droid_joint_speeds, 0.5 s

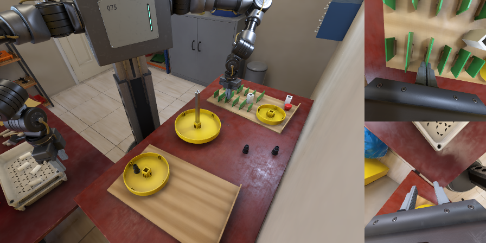R joints 96 65 -121 121 -67 -10 -114, 383 -423 150, 0 0 -100, -97 22 0, 42. L joints 78 70 -125 124 -50 -28 -117, 293 425 54, 1 0 -100, 95 30 1, 2. Torso joints 791. Base. Camera 938 -217 679, -65 34 -68, 50 87 -5

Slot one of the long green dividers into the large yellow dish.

[0.00, 0.00, 0.00, 0.00, 0.00, 0.00, 0.00, 0.62, 0.12, -0.41, 0.07, 0.45, -0.43, -0.12, 0.84, 1.00, 0.000, 0.000, 0.000, 0.000]
